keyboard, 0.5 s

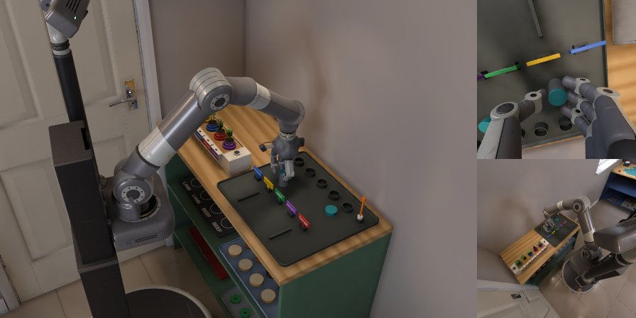R 173 1242 1474, -1 100 4, -20 -4 98, 32, tips 0 -27 175, 30 19 177, 0 28 179, -30 20 177. Base. Camera 1309, 0 62 78, 100 0 0

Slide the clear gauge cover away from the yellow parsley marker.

> z15 thumb 0 -9 0 index 0 12 1 middle 0 7 -1 ring 0 11 1
